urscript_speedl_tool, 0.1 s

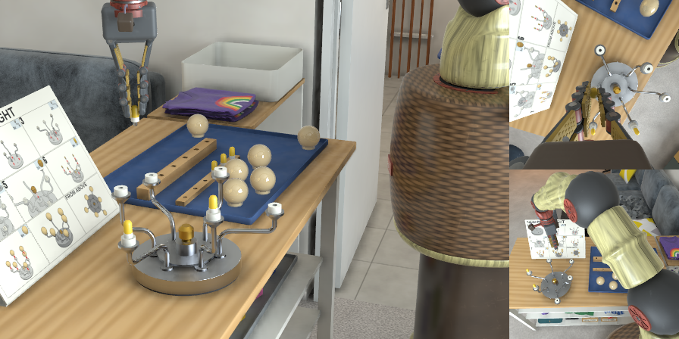R -213 444 1461, 1 100 1, 99 -1 10, 11. Base. Camera 1602, 0 36 93, 100 0 0

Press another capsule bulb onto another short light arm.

speedl(in_tool([-0.159, -0.072, 0.088, -0.02, 0.00, -0.20]), a=5)
rq_move(255)
set_base([0.000, 0.000, 0.00])
